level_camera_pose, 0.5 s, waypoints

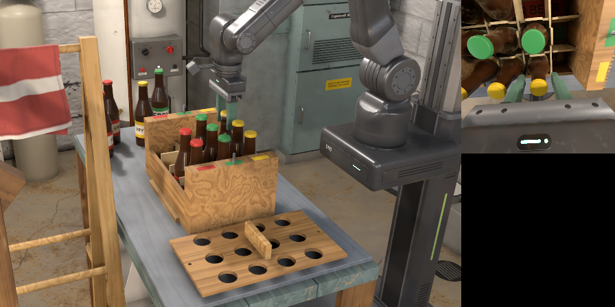R 5 550 1303, 0 100 0, -42 0 91, 48. Base. Camera 741, 1 44 90, 100 -3 0
R501638576500600500458500591048 B500500500

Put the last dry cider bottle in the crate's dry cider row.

R495621582500600500458500591048
